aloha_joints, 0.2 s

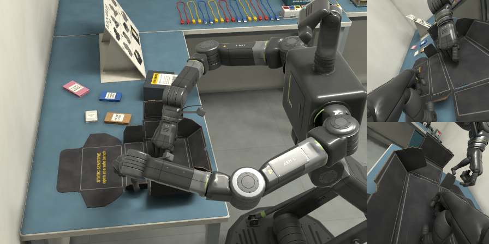R joints 76 31 -79 94 76 -55 -4, 503 -17 -1, 1 0 -100, 43 90 1, 30, tips 15 16 107, 16 77 108, 6 44 74, -10 40 66, -21 40 59. L joints 83 25 -68 50 105 -72 -58, 632 129 62, 3 -8 -100, -24 97 -9, 27, tips 16 -18 106, 16 -77 107, 6 -43 74, -10 -41 66, -22 -39 59. Torso joints 248. Base. Camera 615 1183 1175, -10 -76 -64, -99 12 1
[1.444, 0.438, -1.179, 0.879, 1.836, -1.254, -1.010, 0.29, 0.016, -0.018, 0.106, 0.016, -0.077, 0.107, 0.006, -0.043, 0.074, -0.010, -0.041, 0.066, -0.022, -0.039, 0.059, 1.334, 0.540, -1.388, 1.645, 1.331, -0.956, -0.065, 0.31, 0.015, 0.016, 0.107, 0.016, 0.077, 0.108, 0.006, 0.044, 0.074, -0.010, 0.040, 0.066, -0.021, 0.040, 0.059, 0.248, 0.000, 0.000, 0.000]

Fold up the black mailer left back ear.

[1.466, 0.389, -1.208, 0.878, 1.837, -1.226, -0.961, 0.28, 0.017, -0.019, 0.105, 0.016, -0.077, 0.107, 0.006, -0.043, 0.074, -0.010, -0.041, 0.066, -0.021, -0.039, 0.059, 1.309, 0.538, -1.398, 1.625, 1.332, -0.938, -0.092, 0.29, 0.013, 0.018, 0.109, 0.015, 0.078, 0.109, 0.006, 0.044, 0.074, -0.010, 0.040, 0.066, -0.021, 0.040, 0.059, 0.247, 0.000, 0.000, 0.000]
